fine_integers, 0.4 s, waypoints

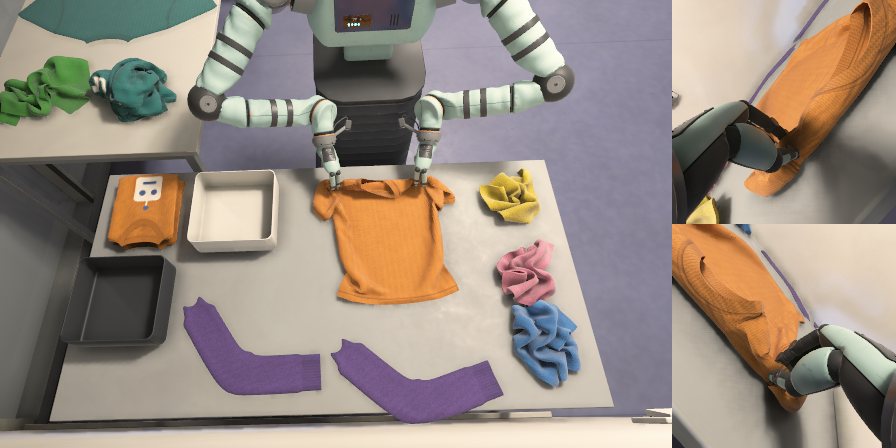R 366 -114 787, 26 0 -97, 95 17 25, 0, tips 15 37 103, 19 49 106, 5 44 104. L 367 125 786, 26 0 -97, -95 18 -25, 0, tips 14 -37 103, 17 -48 106, 2 -42 103. Base. Camera 965 -98 1797, -42 -1 -91, 3 100 -3
36624,-11418,78736,18921,22385,2463,0,1527,3677,10285,1867,4872,10557,465,4358,10360,36727,12500,78593,-18780,22514,-2471,0,1432,-3653,10318,1748,-4848,10588,155,-4205,10300,0,0,0

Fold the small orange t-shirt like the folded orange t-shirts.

35825,-11392,78736,19071,22569,2201,727,1249,2609,10490,1789,5195,10504,352,5264,10559,35927,12526,78593,-18986,22635,-2215,427,1242,-2729,10428,1752,-5105,10487,299,-5120,10532,-6,17,8
